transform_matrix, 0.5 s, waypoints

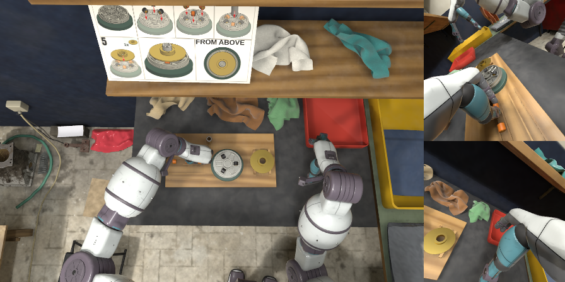R 639 11 169, 0 0 -100, 100 0 0, 119, tips 21 -14 152, 30 130 154, 6 130 155. L 584 406 37, 0 0 -100, -20 98 0, 1, tips 21 -41 153, 24 -70 155, 9 -54 82. Base. Camera 369 321 1209, 25 5 -97, 19 -98 0
right matrix: 0.001 1.000 -0.001 0.639 1.000 -0.001 -0.001 0.011 -0.001 -0.001 -1.000 0.169; gripper: 0.119; thumb: 0.021 -0.014 0.152; index: 0.030 0.130 0.154; middle: 0.006 0.130 0.155
left matrix: -0.980 -0.197 0.000 0.584 -0.197 0.980 -0.002 0.406 0.000 -0.002 -1.000 0.037; gripper: 0.001; thumb: 0.021 -0.041 0.153; index: 0.024 -0.070 0.155; middle: 0.009 -0.054 0.082
base: 0.000 0.000 0.000

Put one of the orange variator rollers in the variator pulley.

left matrix: -0.987 -0.163 -0.001 0.586 -0.163 0.987 -0.002 0.401 0.001 -0.001 -1.000 0.066; thumb: 0.022 -0.051 0.150; index: 0.025 -0.061 0.152; middle: 0.009 -0.056 0.079
